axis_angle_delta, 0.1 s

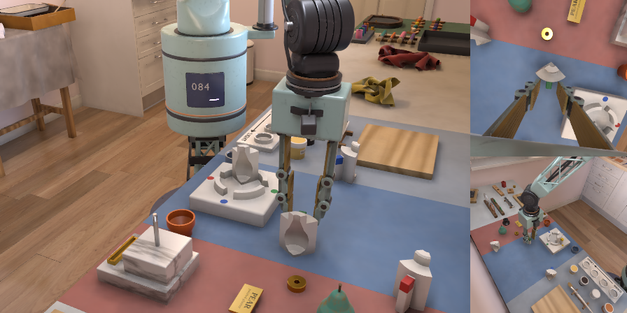R 867 183 71, 0 0 -100, -39 -92 0, 44. Base. Camera 1586 12 558, -89 5 -46, 6 100 0

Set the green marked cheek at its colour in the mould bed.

position: 0.0 0.1 -0.6; rotation: 0.15 -0.99 0.00 0.3
base: 0.0 0.0 0.0
